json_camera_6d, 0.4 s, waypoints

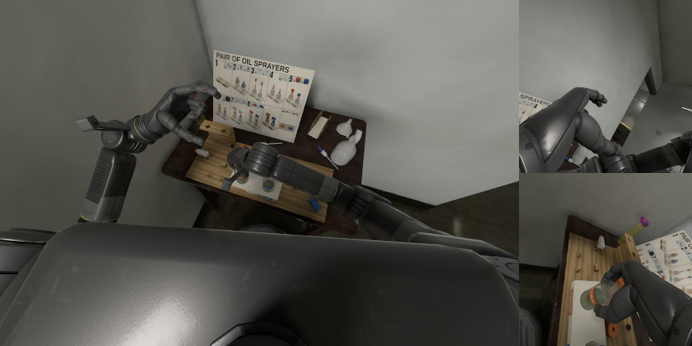R -71 -9 638, 2 43 90, -66 -67 33, 40, tips 15 19 124, 23 74 125, 7 74 125, -10 42 56, -22 42 51. L -112 -117 362, 93 34 -17, -33 94 10, 87, tips 15 4 124, 23 -97 126, 7 -98 126, -10 -40 66, -21 -39 59. Base. Head 4 64. Camera 1427, 0 -44 -90
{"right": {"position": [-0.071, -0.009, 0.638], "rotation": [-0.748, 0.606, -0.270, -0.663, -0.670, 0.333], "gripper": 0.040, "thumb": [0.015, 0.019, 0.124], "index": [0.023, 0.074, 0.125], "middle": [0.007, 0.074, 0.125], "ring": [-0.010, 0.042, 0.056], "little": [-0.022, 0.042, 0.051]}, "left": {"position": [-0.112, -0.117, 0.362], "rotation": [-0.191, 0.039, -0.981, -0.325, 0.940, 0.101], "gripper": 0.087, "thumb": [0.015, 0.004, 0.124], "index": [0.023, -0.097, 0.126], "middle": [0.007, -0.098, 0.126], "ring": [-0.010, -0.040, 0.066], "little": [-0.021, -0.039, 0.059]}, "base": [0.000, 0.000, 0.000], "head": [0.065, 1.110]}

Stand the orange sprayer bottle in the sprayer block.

{"right": {"position": [-0.071, -0.005, 0.645], "rotation": [-0.748, 0.606, -0.269, -0.663, -0.671, 0.332], "gripper": 0.026, "thumb": [0.017, 0.041, 0.119], "index": [0.022, 0.063, 0.123], "middle": [0.006, 0.063, 0.122], "ring": [-0.011, 0.043, 0.056], "little": [-0.021, 0.042, 0.051]}, "left": {"position": [-0.112, -0.117, 0.362], "rotation": [-0.189, 0.039, -0.981, -0.326, 0.940, 0.101], "gripper": 0.087, "thumb": [0.015, 0.004, 0.124], "index": [0.023, -0.098, 0.125], "middle": [0.007, -0.098, 0.126], "ring": [-0.010, -0.041, 0.066], "little": [-0.022, -0.039, 0.059]}, "base": [0.000, 0.000, 0.000], "head": [0.064, 1.110]}
